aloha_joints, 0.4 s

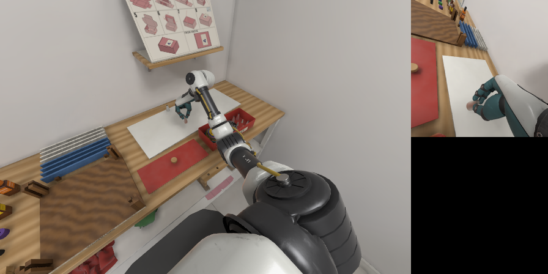R joints 44 26 82 52 -99 -40, 577 -330 133, 0 0 -100, 68 73 0, 4, tips 15 36 125, 25 55 126, 6 56 125, -10 42 59, -22 40 54. Torso joints 359. Base. Camera 69 -54 608, 51 -43 -75, -63 -78 2
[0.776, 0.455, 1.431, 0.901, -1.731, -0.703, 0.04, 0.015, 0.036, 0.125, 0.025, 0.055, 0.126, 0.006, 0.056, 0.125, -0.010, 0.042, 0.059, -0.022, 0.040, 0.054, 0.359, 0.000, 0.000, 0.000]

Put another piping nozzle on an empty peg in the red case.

[0.662, 0.744, 1.454, 1.216, -1.696, -0.787, 0.00, 0.016, 0.043, 0.123, 0.023, 0.051, 0.125, 0.006, 0.054, 0.124, -0.010, 0.042, 0.059, -0.021, 0.040, 0.054, 0.359, 0.000, 0.000, 0.000]
